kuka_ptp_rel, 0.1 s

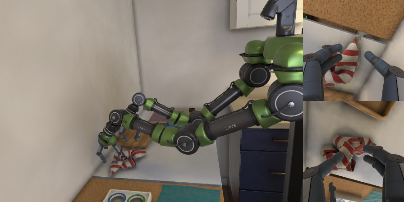R joints -7 44 78 12 -84 163, 743 -121 117, 0 0 -100, -90 -44 0, 40, tips 0 -29 145, 12 28 147, -12 28 147. L joints -15 55 52 -18 -71 -153, 797 58 86, 0 0 -100, 98 19 0, 45, tips 0 31 145, 12 -31 146, -12 -30 147. Torso joints 493. Base. Camera 355 928 644, 22 -94 -27, -97 -21 -9

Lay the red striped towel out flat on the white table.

R: PTP_REL {A1 -0.09, A2 0.19, A3 -0.39, A4 -0.10, A5 -0.05, A6 0.06}
R: GRIP(41.7)
R: SET_thumb({thumb_x 0.0, thumb_y -1.4, thumb_z 0.5})
R: SET_index({index_x 0.0, index_y 2.5, index_z 0.3})
R: SET_middle({middle_x 0.0, middle_y 1.1, middle_z 0.1})
L: PTP_REL {A1 0.03, A2 0.06, A3 -0.30, A4 0.00, A5 0.23, A6 0.04}
L: GRIP(45.9)
L: SET_thumb({thumb_x 0.0, thumb_y 0.9, thumb_z 0.0})
L: SET_middle({middle_x 0.0, middle_y -0.9, middle_z 0.0})
